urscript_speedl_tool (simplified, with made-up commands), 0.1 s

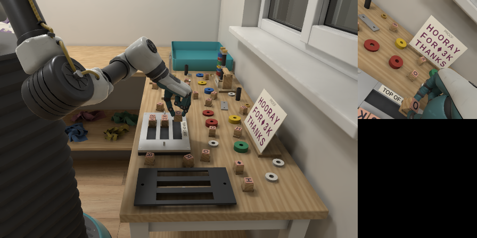R 7 384 777, 0 100 0, 100 0 4, 8, tips 15 31 124, 15 63 125, 6 45 63, -10 42 56, -22 42 51. Base. Camera 473, 1 46 89, 100 -2 0

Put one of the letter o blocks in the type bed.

speedl(in_tool([0.007, 0.004, 0.029, 0.38, -0.64, -0.09]), a=5)
rq_move(255)
set_thumb([0.000, 0.000, 0.000])
set_index([0.000, 0.000, 0.000])
set_middle([0.000, 0.000, 0.000])
set_ring([0.000, 0.000, 0.000])
set_little([0.000, 0.000, 0.000])
set_base([0.000, 0.000, 0.00])
